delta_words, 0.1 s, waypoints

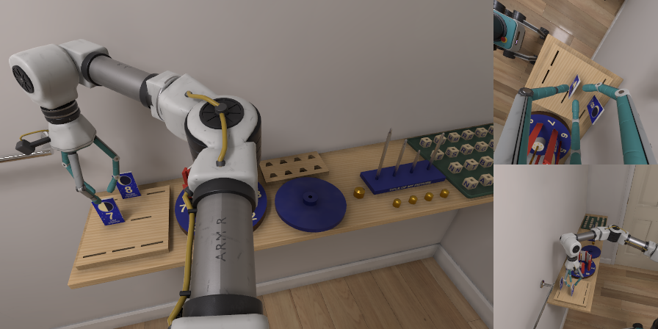R -377 468 491, -5 100 -1, -18 0 98, 32, tips 0 -22 199, 19 11 200, -19 11 200. Base. Camera 592, -4 64 77, 100 7 0

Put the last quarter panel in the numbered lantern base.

R down 3 tipaway 0 close 2t500502500i498499500m502499500 B500500500
